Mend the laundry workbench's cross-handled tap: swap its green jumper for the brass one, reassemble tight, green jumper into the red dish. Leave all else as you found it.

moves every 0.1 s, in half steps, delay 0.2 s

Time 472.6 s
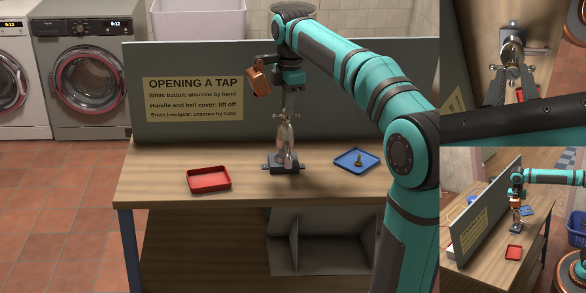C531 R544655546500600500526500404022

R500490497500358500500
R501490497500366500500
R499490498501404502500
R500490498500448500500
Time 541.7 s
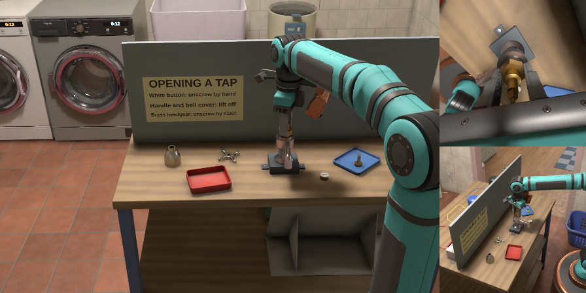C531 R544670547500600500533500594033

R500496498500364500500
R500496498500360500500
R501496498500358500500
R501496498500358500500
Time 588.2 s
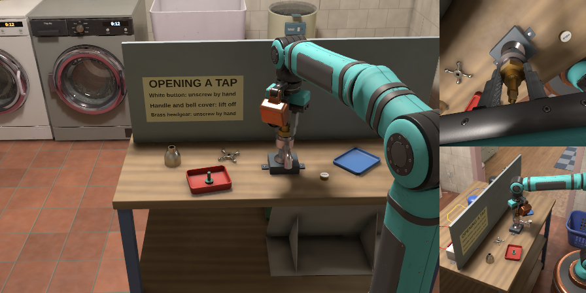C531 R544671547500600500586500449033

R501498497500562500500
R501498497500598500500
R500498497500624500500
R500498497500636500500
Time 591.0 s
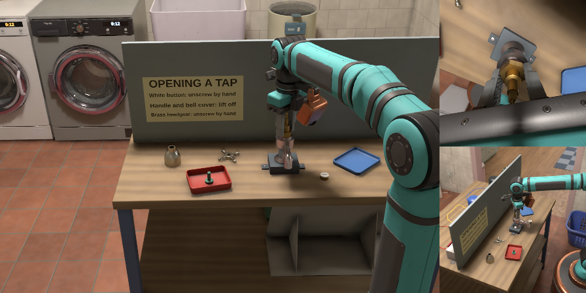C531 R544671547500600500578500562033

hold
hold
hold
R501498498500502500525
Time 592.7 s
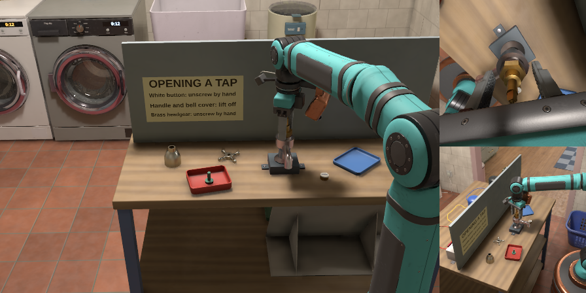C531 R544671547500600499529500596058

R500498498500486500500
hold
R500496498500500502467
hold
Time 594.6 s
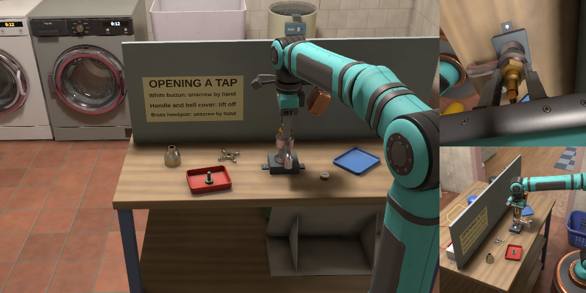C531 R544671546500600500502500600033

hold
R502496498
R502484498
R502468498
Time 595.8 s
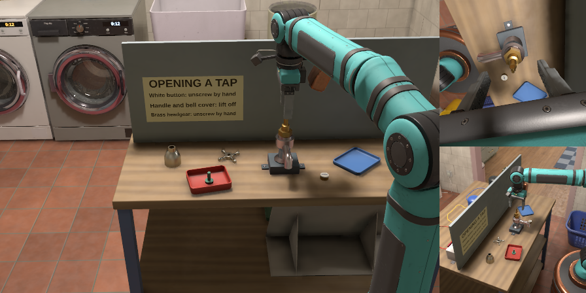C531 R543653547500600500500500600074

R386532509500472500500
R377538510500470500500
R374542511500470502500
R372542511500470502500
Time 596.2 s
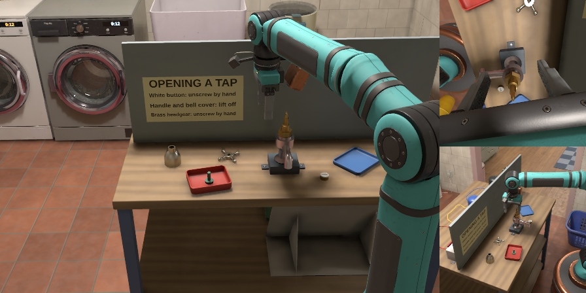C531 R527656548501600500486500599074

R373542511500470502500
R373542510501470502500
R373542511501470503500
R373542510501470503500
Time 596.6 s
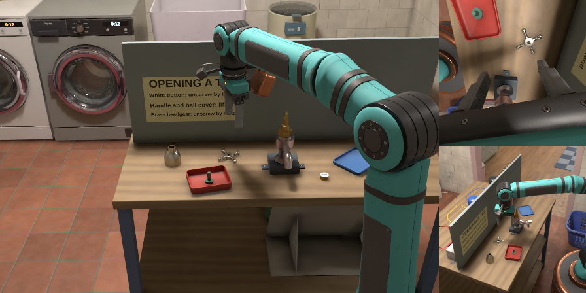C531 R506663550500600500468501595074

R374544511500470500500
R374542510500470500500
R377544511500472500500
R386544510501472503500
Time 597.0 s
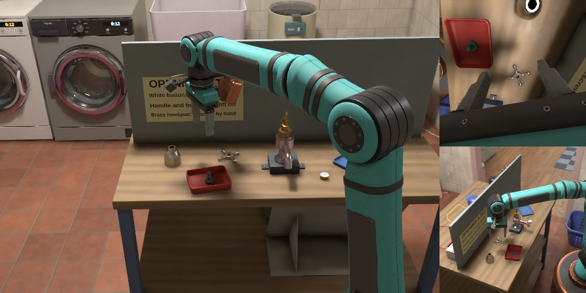C531 R484671552501600500452500588074

R412542508501476503500
R441536505501482503500
R469524502
hold
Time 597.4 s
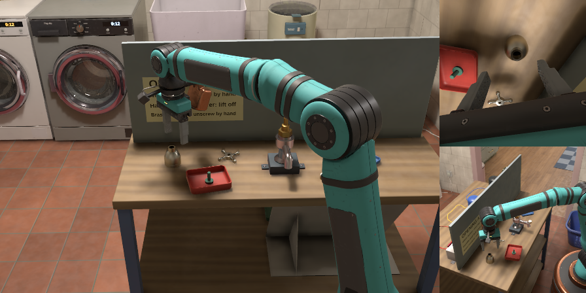C531 R466678554500600500439500579074

R498502499500498500500
hold
hold
hold
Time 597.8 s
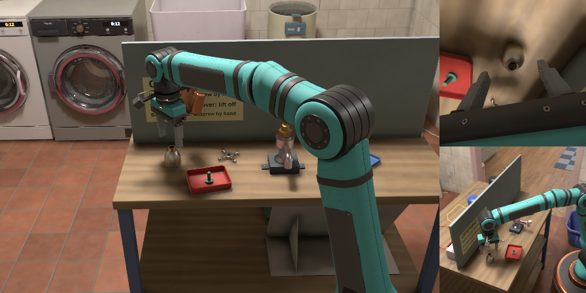C531 R463681554500600500436500577074

hold
hold
hold
R506496499
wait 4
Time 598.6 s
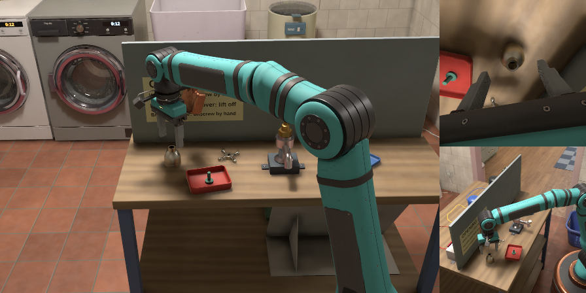C531 R463681555500600500436500577074

R501514498
R501532498
R501558498
R501574498
R501570498
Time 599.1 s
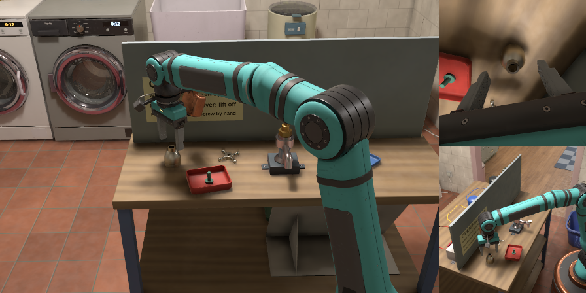C531 R463684555500600500436500577074

R501552498
R501528498
hold
hold
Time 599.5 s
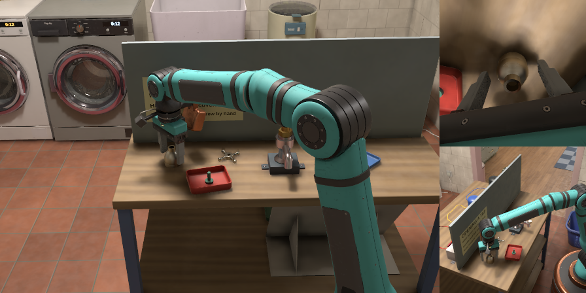C531 R463695555500600500436500577074

hold
R503498500500500500468
hold
hold
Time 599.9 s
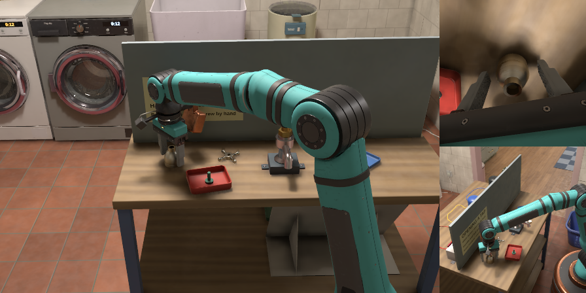C531 R463696554500600500436500577070

hold
hold
R504496498500500500492
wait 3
R503482500
R510464498
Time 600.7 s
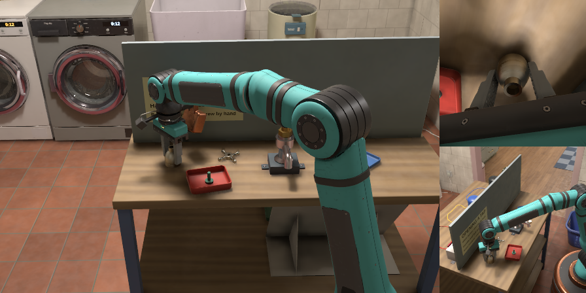C531 R463696554500600500436500577047

R532438496
R558420493
R586414490
R603416489
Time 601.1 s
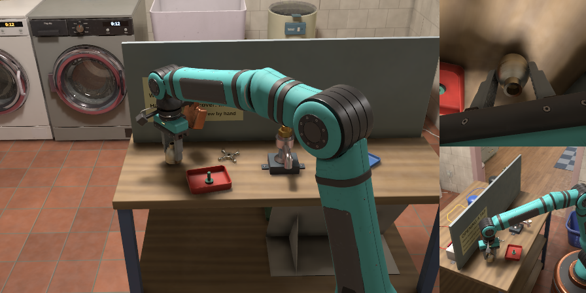C531 R465692554500600500436500577047

R614424488
R620428487500500500500
R620430487
R622430487500498500500
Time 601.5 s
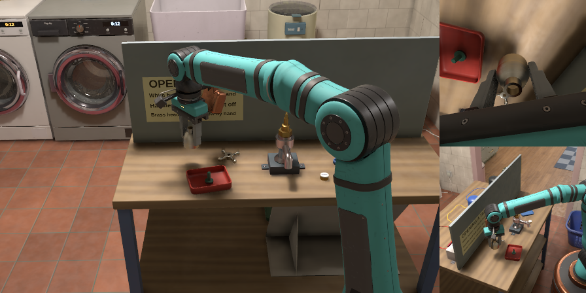C531 R480678553500600500436500577047

R620430487500488500500
R621430486500476500500
R620430487501464498500
R621430487501456499500
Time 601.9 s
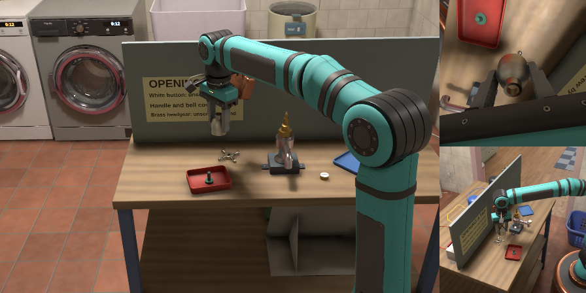C531 R500667551499600500435500576047

R620430487500452497500
R619432486499448498500
R618438486499444498500
R612448488500440500500
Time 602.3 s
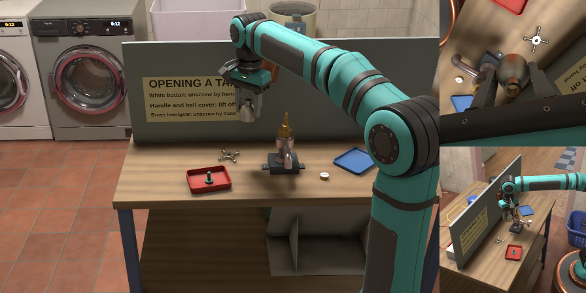C531 R521655549499600500419499559047

R591470490502444499500
R564490492502452499500
R538512493499460498500
R520530496500466500500
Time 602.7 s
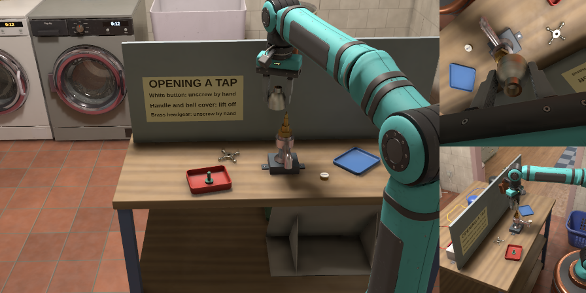C531 R538647547499600500405499533047

R510556496500478500500
R504578498
R502578498
R502562498
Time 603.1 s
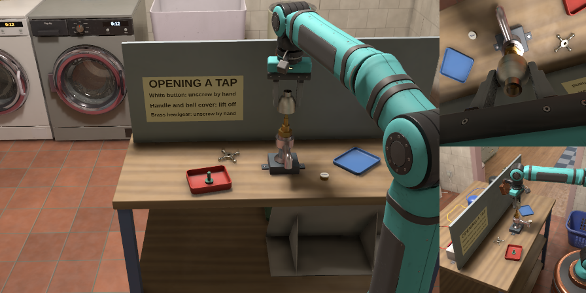C531 R544651547500600500400500508047

R502536498
hold
hold
R500498498
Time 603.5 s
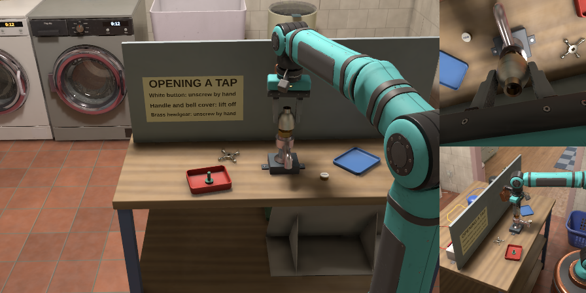C531 R545662547500600500400500507047

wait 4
R498498498
hold
R498498496500498500500
hold
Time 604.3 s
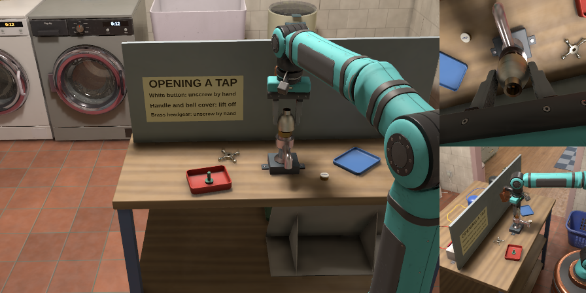C531 R545663547500600500400500507047

hold
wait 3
R500500500
R500504500
R500506500
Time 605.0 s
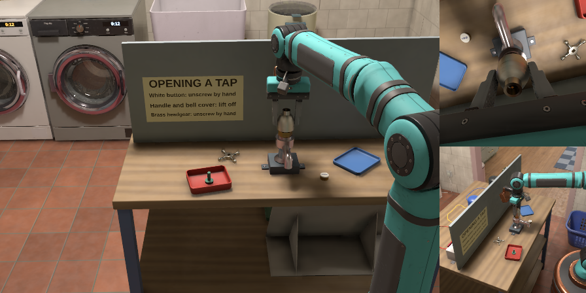C531 R544663546500600500400500506047

R500508498
R502508498
R502510496
R502510498
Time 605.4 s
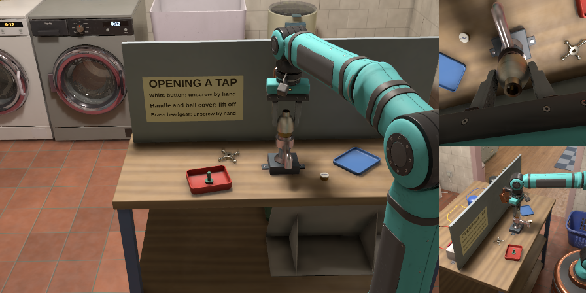C531 R544665547500600500400500506047

R500510498
R500508498
R500508498
R500508498
